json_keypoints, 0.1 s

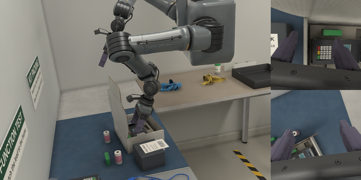R 509 -151 390, 50 0 -87, 0 -100 0, 91. L 360 111 131, 45 2 -89, 17 -98 6, 70. Base. Camera 311 1341 797, 3 -93 -37, -100 1 -10
{"right": {"points": [448.7, -150.8, 494.4, 508.8, -95.6, 390.4, 508.6, -206.2, 390.5]}, "left": {"points": [306.2, 107.7, 238.6, 367.9, 66.2, 134.1, 352.2, 155.1, 128.6]}, "base": [0.0, 0.0, 0.000]}

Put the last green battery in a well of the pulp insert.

{"right": {"points": [448.8, -150.0, 494.8, 508.9, -94.9, 390.8, 508.6, -205.5, 390.9]}, "left": {"points": [303.9, 165.7, 249.0, 355.0, 118.1, 141.4, 342.9, 207.4, 134.1]}, "base": [-0.1, 0.1, 0.000]}
